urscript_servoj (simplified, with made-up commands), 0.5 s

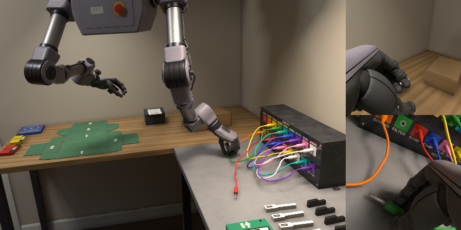R joints -37 7 80 -45 -49 124, 127 -417 15, 9 -1 -100, 7 -100 1, 14, tips 14 29 125, 21 59 125, 5 59 125, -11 40 66, -27 37 59. L joints -43 5 135 52 -46 -11, 258 131 253, 11 -66 -75, -97 8 -21, 22, tips 15 -28 124, 22 -65 125, 5 -66 125, -11 -40 66, -27 -38 59. Torso joints 685. Base. Camera -1179 -528 596, 92 26 -29, 25 -97 -6
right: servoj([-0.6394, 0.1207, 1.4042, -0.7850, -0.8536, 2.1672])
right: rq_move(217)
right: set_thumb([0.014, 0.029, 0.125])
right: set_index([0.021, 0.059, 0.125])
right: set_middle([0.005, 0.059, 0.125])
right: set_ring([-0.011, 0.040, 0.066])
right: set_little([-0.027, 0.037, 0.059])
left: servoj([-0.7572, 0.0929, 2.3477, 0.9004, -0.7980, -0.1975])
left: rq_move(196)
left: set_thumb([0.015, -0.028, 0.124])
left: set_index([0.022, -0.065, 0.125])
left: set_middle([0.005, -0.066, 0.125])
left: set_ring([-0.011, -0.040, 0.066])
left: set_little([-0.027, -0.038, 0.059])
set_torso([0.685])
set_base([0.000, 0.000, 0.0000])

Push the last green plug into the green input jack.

right: servoj([-0.6336, 0.1183, 1.3869, -0.7972, -0.8486, 2.1795])
right: rq_move(255)
right: set_thumb([0.015, 0.042, 0.122])
right: set_index([0.021, 0.050, 0.124])
right: set_middle([0.005, 0.052, 0.124])
right: set_ring([-0.012, 0.040, 0.066])
right: set_little([-0.027, 0.038, 0.059])
left: servoj([-0.7587, 0.0971, 2.3500, 0.8999, -0.7964, -0.1937])
left: set_thumb([0.014, -0.029, 0.125])
left: set_middle([0.005, -0.067, 0.125])
set_base([0.000, 0.000, 0.0001])
